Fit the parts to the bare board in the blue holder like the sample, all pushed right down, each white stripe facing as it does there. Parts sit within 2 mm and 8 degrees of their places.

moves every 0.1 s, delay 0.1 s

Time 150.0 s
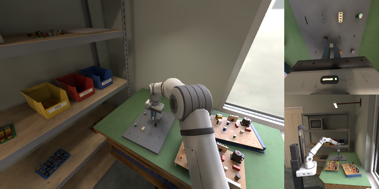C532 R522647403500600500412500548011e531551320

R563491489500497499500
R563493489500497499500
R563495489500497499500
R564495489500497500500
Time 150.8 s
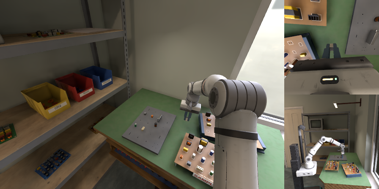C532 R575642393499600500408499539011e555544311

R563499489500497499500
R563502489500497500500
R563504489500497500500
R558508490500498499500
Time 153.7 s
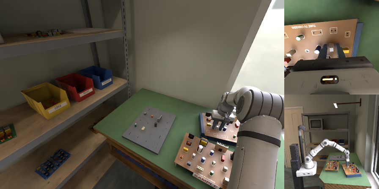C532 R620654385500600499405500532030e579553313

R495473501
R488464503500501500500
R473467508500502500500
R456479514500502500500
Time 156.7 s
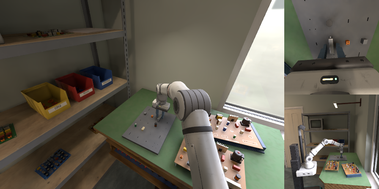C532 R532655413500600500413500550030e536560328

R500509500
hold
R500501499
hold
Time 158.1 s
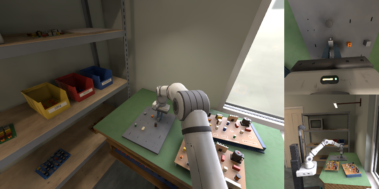C532 R532658413500600500413500550013e536561328

R517474493500495500500
R533474486500490500500
R546478480500485500500
R553484478500482499500
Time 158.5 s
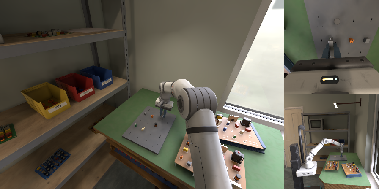C532 R538649410500600500410500543013e540555324

R557489477500479499500
R558490476500478500500
R557491476499476500500
R557493476499475499500
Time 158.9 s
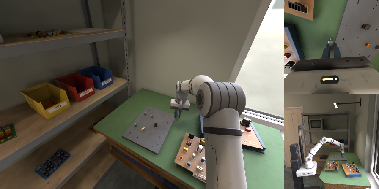C532 R561643400500600501401500515013e550547315

R557494477500474499500
R558494476500473499500
R558493476500472499500
R557494476500472500500
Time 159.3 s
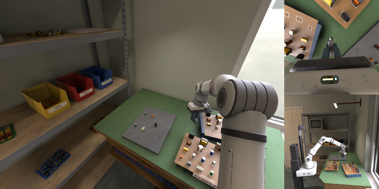C532 R588640389500600500404500473013e563542307

R557495476499473500500
R558496476499473499500
R558497477500473499500
R557497477500474499500
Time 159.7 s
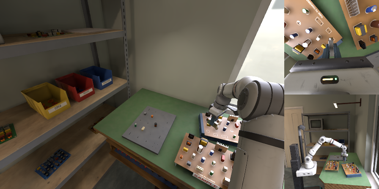C532 R609638380500600500419500442013e571542304

R557499476500475500500
R557502476500476500500
R557506477500478499500
R555509478500481499500
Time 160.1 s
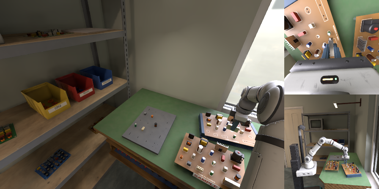C532 R633638369499600500445500416013e582544300

R546514481500485499500
R535518485500489500500
R520519492500494500500
R508517497500497499500
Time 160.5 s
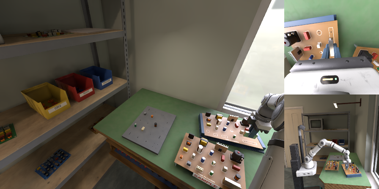C532 R653644361499600500465500406013e592550299

R501510499500499499500
R499503500
hold
hold
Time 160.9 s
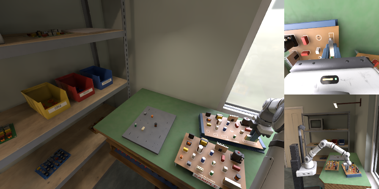C532 R655648360500600500468500405013e594552300

R499503499
R498506498
R499507499
R500506500
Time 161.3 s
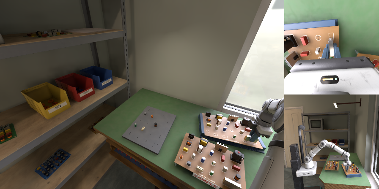C532 R655650360500600500468500405013e594552300

R500506500
R500506500
R500504500
hold
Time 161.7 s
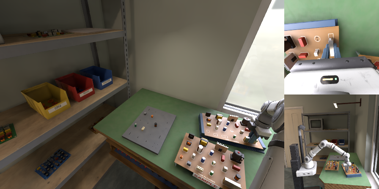C532 R655652360500600500468500405013e595553301

hold
R500507500
R500510500
R499514500
R499516500
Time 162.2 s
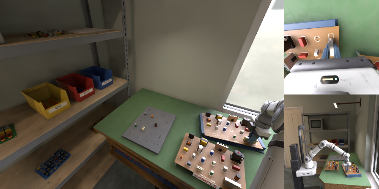C532 R655652360500600500468500405013e595553301

R499516500
R499515500
R499509500
R499503500
R499500500
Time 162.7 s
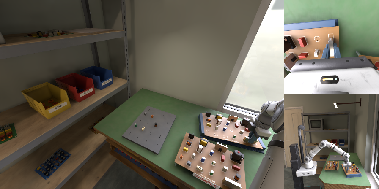C532 R655652360500600500468500405013e595553301

R499498500
hold
hold
R499498500500500500516
hold
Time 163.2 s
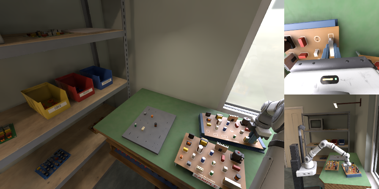C532 R655652360500600500468500405013e595553301

hold
hold
hold
hold
R500494500
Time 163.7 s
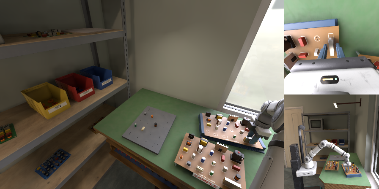C532 R654652360500600500468500405029e595553301

R500484500
R491476502
R475474505500501500500
R458478508
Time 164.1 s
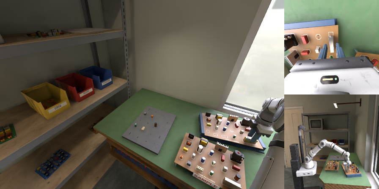C532 R653646360500600500468500405029e593550299

R445486511499501500500
R438494513499502501500
R436498514500502501500
R436499513500502500500
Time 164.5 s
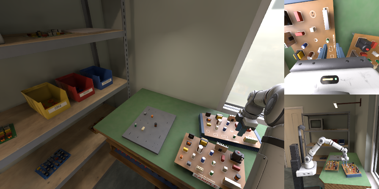C532 R632640365500600499466499406029e581542298

R436500513500502500500
R435502514500502501500
R436502513500502501500
R436503513500503500500
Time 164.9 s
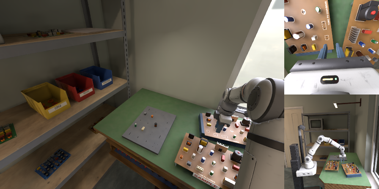C532 R602640372500600499463499407029e565536298

R436503513
R436504514501502501500
R437504513501502501500
R437504513500503501500
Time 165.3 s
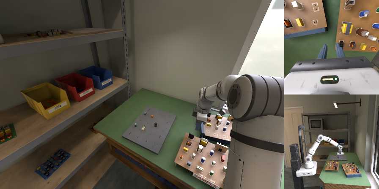C532 R578641377501600500460500408029e557535300

R436504513500503500500
R436505514500502500500
R436504514500502501500
R437504514500502501500
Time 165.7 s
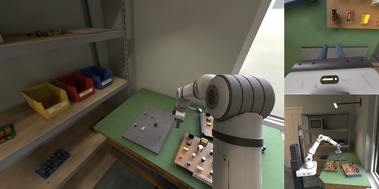C532 R552643383501600500456500410029e546537303

R437505513500502501500
R436505513500502500500
R436505513500502500500
R437506513501502501500
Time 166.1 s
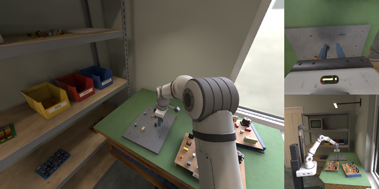C532 R525645389501600499453500412029e534541309

R437506513501502501500
R442507513
R449509511500501500500
R463511508
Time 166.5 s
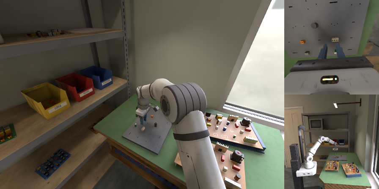C532 R499648395501600500451501413029e522548314

R479514504500501501500
R492512502
R498506501
hold
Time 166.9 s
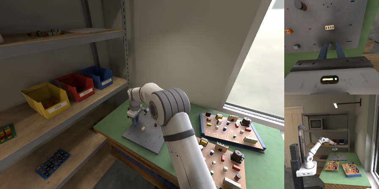C532 R488653398501600500450500413029e516554318

hold
hold
R500504501
R499509501
R499512501
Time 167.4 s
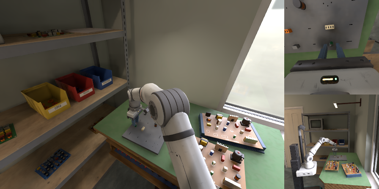C532 R488654398500600500450500413029e516555319

R500511500
R500509500
R500507500
R500504500
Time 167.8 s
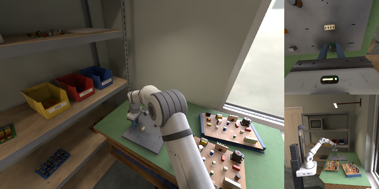C532 R488659398500600500450500413029e515557320

hold
hold
R500500500500500500471
hold
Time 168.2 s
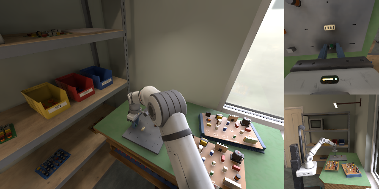C532 R488660398500600500450500413029e515557320

hold
hold
hold
hold
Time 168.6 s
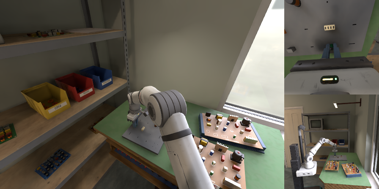C532 R488660398500600500450500413011e515557320

R500497500
R501488500
R504478499500501500500
R519471497500507500500
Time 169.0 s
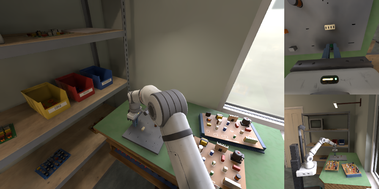C532 R489655398500600500450500414011e516555319

R537469496500515500500
R553473495500522500500
R561480494499528500500
R565486493499532500500
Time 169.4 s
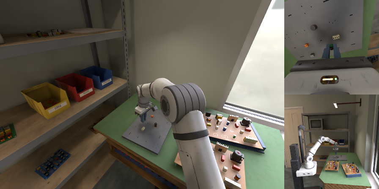C532 R508644396500600500427500432011e527546313

R566489493500534500500
R566491493500536500500
R566492494500538500500
R566493494499540499500
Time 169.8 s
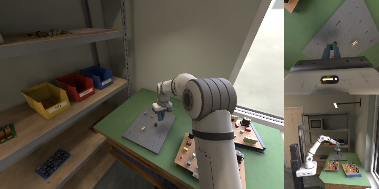C532 R532641393499600500404499471011e536542310

R565494493499540499500
R564494494500540499500
R564494494500541500500
R564495494500541500500
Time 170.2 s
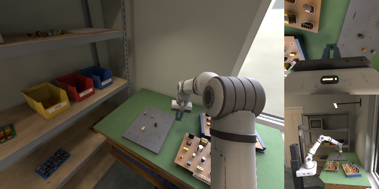C532 R563638390499600500407499537011e551539306

R563496494500541500500
R564497493500540499500
R565497493499540499500
R566498494499540500500
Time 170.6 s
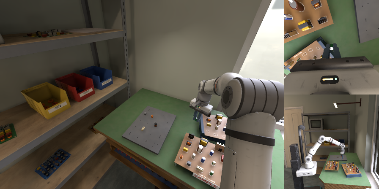C532 R587637387499600500438500578011e559540306

R566500494500539500500
R566502493500537499500
R566504493500535499500
R566509494500533499500
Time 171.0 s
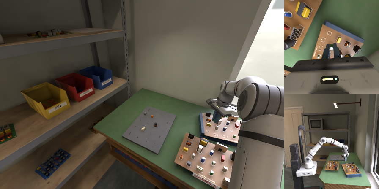C532 R618637383499600500495500600011e576546307

R563514494500530500500
R553519495500523500500
R540524496500516499500
R522524498500509499500
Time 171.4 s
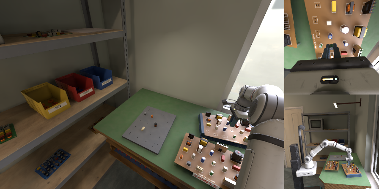C532 R641645381499600499530501595011e588556310

R508520499
R501512500
hold
hold
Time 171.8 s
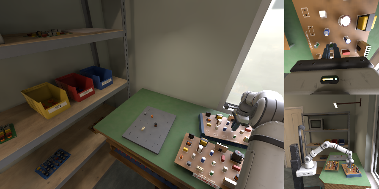C532 R643651380499600500533501594011e590559311

hold
hold
R501503500
R501505500500500499500
R501507500
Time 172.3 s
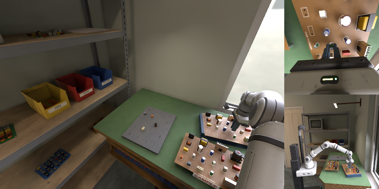C532 R643651380499600500533501594011e590559312

R500506500
R500506500
R500506500
R500504500
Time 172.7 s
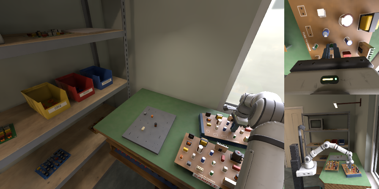C532 R643654381500600499533500594011e591560312

hold
hold
R500502500500500500519
hold
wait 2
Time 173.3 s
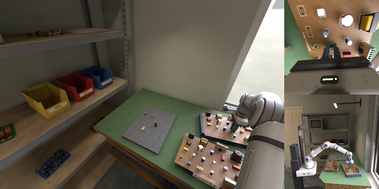C532 R643655381500600500533500594016e591560312

hold
hold
R500493500
R500483500
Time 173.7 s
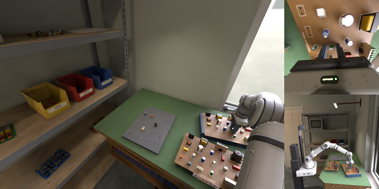C532 R643655381500600500533500594030e591560312

R492473502
R477468506
R459472512500501500500
R446482516500502500500
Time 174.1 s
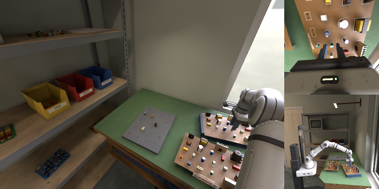C532 R639645382500600500533500594030e587556311

R438492519500503501500
R436496520500503501500
R436499520500503500500
R436501519500503500500
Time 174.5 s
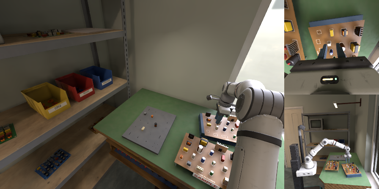C532 R612640391500600500537500593030e571549312

R435503519500503501500
R436503520500503501500
R436503520500503501500
R436504520500503500500
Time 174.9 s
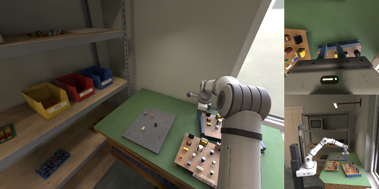C532 R585641400500600499541500591030e559549317

R436505519500503500500
R436506519500503501500
R436505520500503501500
R436506519500503501500
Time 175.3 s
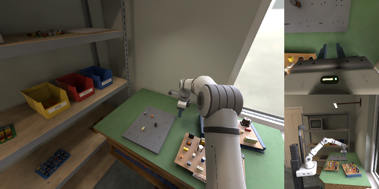C532 R561643407500600499545501590030e550552321

R436507519501503500500
R437509519501502500500
R441511518500502501500
R450514516
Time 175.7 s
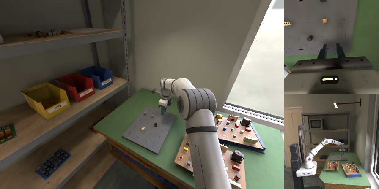C532 R531647417500600500548500588030e535562329

R465516511
R481518506501501500500
R493514502
R499507500
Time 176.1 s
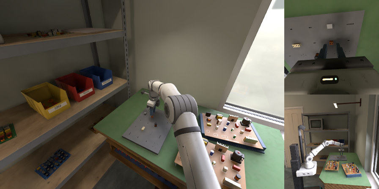C532 R518654421500600500550500587030e530569333

hold
hold
hold
R501504499
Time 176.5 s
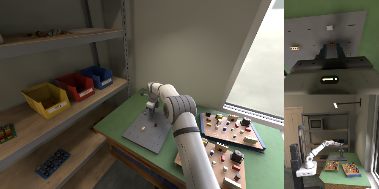C532 R518655421500600500550500587030e530569333

R502508499
R502511499499499499500
R501512500
R499508500500500500500
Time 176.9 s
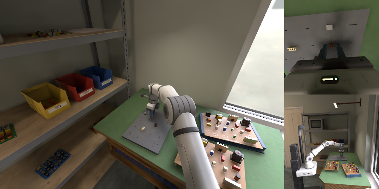C532 R519659421501600499549501587030e530571334

R500503500
hold
hold
R500500500500500500470
hold
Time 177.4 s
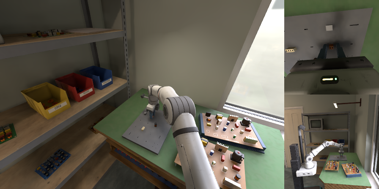C532 R519660421500600499550500587030e530571334

hold
hold
hold
hold
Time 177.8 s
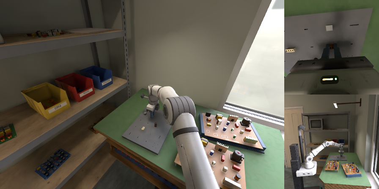C532 R519660421500600499550500587013e530571334

R500498500
R500490500
R503481498
R517476492500499500500
